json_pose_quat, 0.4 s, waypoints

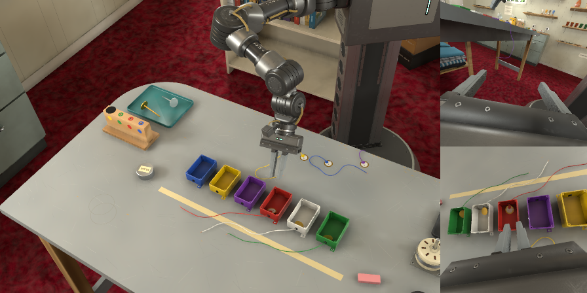R 600 -480 937, 54 -24 -80, -49 -87 -6, 13. L 474 137 744, -14 -98 -13, -99 14 -3, 110. Camera 1514 -609 2062, -68 -2 -73, 7 99 -8
{"right": {"position": [0.600, -0.480, 0.937], "rotation": [0.049, 0.917, -0.249, 0.309], "gripper": 0.013}, "left": {"position": [0.474, 0.137, 0.744], "rotation": [0.492, 0.484, -0.573, 0.441], "gripper": 0.110}}

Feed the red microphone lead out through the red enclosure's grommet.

{"right": {"position": [0.629, -0.506, 0.929], "rotation": [-0.017, 0.850, -0.457, 0.260], "gripper": 0.018}}
